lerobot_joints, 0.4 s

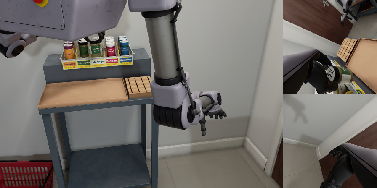R joints 3 6 72 165 28 -167, 513 -245 741, 18 -20 -96, 98 -6 20, 96, tips 15 -12 123, 26 105 124, 5 106 125, -16 106 122, -40 102 103. L joints 10 37 110 55 -75 -56, 531 380 1035, 37 20 -91, -46 89 0, 44, tips 15 -16 124, 23 -75 125, 5 -74 126, -12 -41 57, -28 -39 52. Torso joints 560. Base. Camera -425 -476 1365, 76 46 -45, 51 -86 -2
{"right_j1.pos": 3.0, "right_j2.pos": 6.0, "right_j3.pos": 72.0, "right_j4.pos": 164.6, "right_j5.pos": 28.0, "right_j6.pos": -166.5, "right_grip.pos": 100, "right_thumb_x.pos": 15.0, "right_thumb_y.pos": -12.0, "right_thumb_z.pos": 123.1, "right_index_x.pos": 25.9, "right_index_y.pos": 105.4, "right_index_z.pos": 124.4, "right_middle_x.pos": 5.0, "right_middle_y.pos": 106.3, "right_middle_z.pos": 125.3, "right_ring_x.pos": -16.1, "right_ring_y.pos": 106.2, "right_ring_z.pos": 121.7, "right_little_x.pos": -39.7, "right_little_y.pos": 102.0, "right_little_z.pos": 103.2, "left_j1.pos": 10.0, "left_j2.pos": 37.0, "left_j3.pos": 110.5, "left_j4.pos": 54.9, "left_j5.pos": -74.5, "left_j6.pos": -56.1, "left_grip.pos": 45, "left_thumb_x.pos": 15.0, "left_thumb_y.pos": -16.2, "left_thumb_z.pos": 124.5, "left_index_x.pos": 23.0, "left_index_y.pos": -75.4, "left_index_z.pos": 125.4, "left_middle_x.pos": 5.0, "left_middle_y.pos": -74.1, "left_middle_z.pos": 125.7, "left_ring_x.pos": -11.6, "left_ring_y.pos": -41.0, "left_ring_z.pos": 57.4, "left_little_x.pos": -27.5, "left_little_y.pos": -39.1, "left_little_z.pos": 52.2, "t1.pos": 560.0, "forward.pos": 0.0, "left.pos": 0.0, "turn_left.pos": 0.0}

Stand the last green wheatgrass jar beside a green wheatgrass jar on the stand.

{"right_j1.pos": 3.0, "right_j2.pos": 6.0, "right_j3.pos": 72.0, "right_j4.pos": 164.5, "right_j5.pos": 28.0, "right_j6.pos": -166.5, "right_grip.pos": 100, "right_thumb_x.pos": 15.0, "right_thumb_y.pos": -12.0, "right_thumb_z.pos": 123.1, "right_index_x.pos": 25.9, "right_index_y.pos": 105.4, "right_index_z.pos": 124.4, "right_middle_x.pos": 5.0, "right_middle_y.pos": 106.3, "right_middle_z.pos": 125.3, "right_ring_x.pos": -16.1, "right_ring_y.pos": 106.2, "right_ring_z.pos": 121.8, "right_little_x.pos": -39.7, "right_little_y.pos": 102.0, "right_little_z.pos": 103.2, "left_j1.pos": 14.0, "left_j2.pos": 51.8, "left_j3.pos": 97.5, "left_j4.pos": 80.4, "left_j5.pos": -73.9, "left_j6.pos": -76.3, "left_grip.pos": 29, "left_thumb_x.pos": 16.0, "left_thumb_y.pos": -32.8, "left_thumb_z.pos": 121.9, "left_index_x.pos": 22.0, "left_index_y.pos": -67.8, "left_index_z.pos": 124.3, "left_middle_x.pos": 5.0, "left_middle_y.pos": -66.6, "left_middle_z.pos": 123.6, "left_ring_x.pos": -11.6, "left_ring_y.pos": -42.6, "left_ring_z.pos": 56.1, "left_little_x.pos": -27.5, "left_little_y.pos": -39.8, "left_little_z.pos": 51.3, "t1.pos": 559.9, "forward.pos": 0.0, "left.pos": 0.0, "turn_left.pos": 0.0}
